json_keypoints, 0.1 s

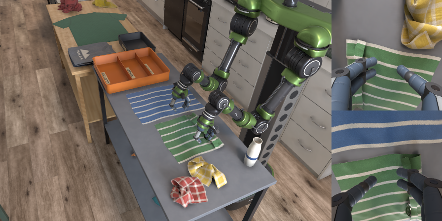R 536 -70 102, -12 0 -99, -99 3 12, 35, tips 0 -27 145, 12 26 147, -12 26 147. L 533 186 101, -11 0 -99, 99 13 -11, 35, tips 0 27 145, 12 -26 147, -12 -26 147. Base. Camera 1150 924 1083, -35 -67 -65, -90 42 5
{"right": {"points": [550.1, -69.7, 221.1, 563.6, -70.8, 98.7, 508.6, -69.3, 105.2], "thumb": [0.0, -26.9, 145.3], "index": [11.5, 25.8, 147.0], "middle": [-11.5, 25.5, 147.0]}, "left": {"points": [546.2, 185.9, 220.5, 560.3, 189.6, 98.2, 505.7, 182.4, 104.3], "thumb": [0.0, 26.8, 145.4], "index": [11.5, -25.6, 147.1], "middle": [-11.5, -26.0, 147.0]}, "base": [0.0, 0.0, 0.000]}

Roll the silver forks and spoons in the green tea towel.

{"right": {"points": [550.5, -69.8, 225.4, 567.4, -70.9, 103.4, 512.3, -69.3, 108.3], "index": [11.5, 25.9, 146.9], "middle": [-11.5, 25.7, 146.9]}, "left": {"points": [546.1, 185.6, 224.6, 563.7, 189.6, 102.8, 509.0, 182.5, 107.2], "index": [11.5, -25.8, 147.0], "middle": [-11.5, -26.1, 146.9]}}
